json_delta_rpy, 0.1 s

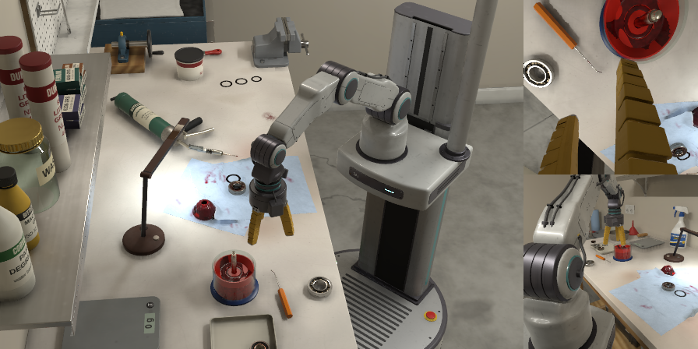R 598 2 124, -1 0 -100, 48 -88 0, 82. Camera 1615 813 1326, -61 -50 -62, -64 77 1

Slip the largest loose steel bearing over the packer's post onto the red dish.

{"arm": {"position": {"x": 1.7, "y": -0.5, "z": -0.8}, "grip": 0.46}}
